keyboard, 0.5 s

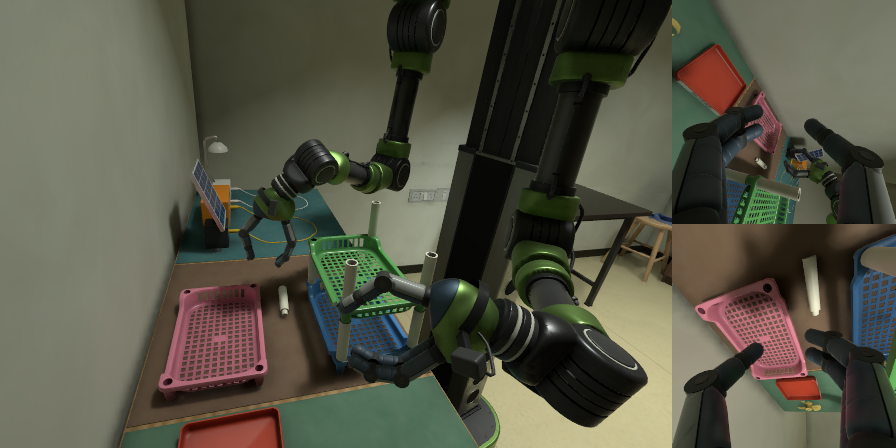R -129 391 647, -13 96 -25, 99 14 2, 45, tips 0 -32 145, 12 31 146, -12 31 147. L 44 277 302, -92 35 15, -29 -90 32, 45, tips 0 31 145, 12 -31 146, -12 -31 146. Base. Camera 538, 3 42 91, 100 -7 0

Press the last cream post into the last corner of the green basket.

R> d28 f73 w13 i9 q3 l5
